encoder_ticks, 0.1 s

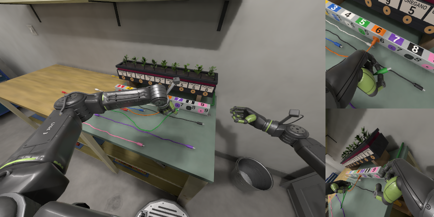R joints 37 60 -41 83 144 -41 1, 545 -243 110, -3 98 -21, 100 3 -1, 8, tips 17 30 106, 18 64 107, 6 44 74, -10 40 66, -22 39 60. L joints 82 32 -84 103 57 -76 127, 539 35 75, 8 -60 -79, -73 -58 37, 2, tips 18 -34 106, 19 -58 107, 7 -45 63, -10 -43 56, -22 -42 51. Torso joints 390. Base. Camera 105 15 504, 72 15 -68, 20 -98 0
2471,2727,1580,2995,3688,1579,2055,8,17,30,106,18,64,107,6,44,74,-10,40,66,-22,39,60,2976,2411,1093,3215,2697,1188,3496,2,18,-34,106,19,-58,107,7,-45,63,-10,-43,56,-22,-42,51,390,0,0,2048

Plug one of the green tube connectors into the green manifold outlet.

2471,2727,1580,2995,3688,1579,2055,9,17,29,107,17,64,107,6,44,75,-10,41,66,-21,39,60,2970,2430,1111,3193,2712,1163,3539,0,19,-39,104,19,-53,105,7,-45,63,-10,-43,56,-22,-42,51,389,0,0,2048
